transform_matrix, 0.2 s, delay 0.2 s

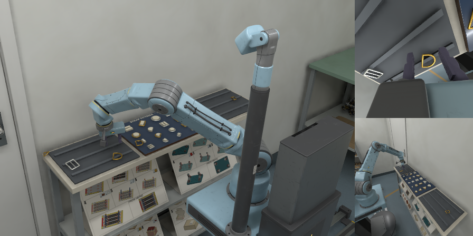R 570 319 903, 13 -14 -98, -41 -91 7, 47. Base. Camera -662 1002 1847, 65 -56 -51, -64 -77 3
matrix: 0.900 -0.414 0.133 0.570 -0.396 -0.907 -0.142 0.319 0.180 0.075 -0.981 0.903; gripper: 0.047
base: 0.000 0.000 0.000

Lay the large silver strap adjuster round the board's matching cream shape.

matrix: 0.977 -0.127 0.173 0.569 -0.117 -0.991 -0.066 0.420 0.180 0.045 -0.983 0.902
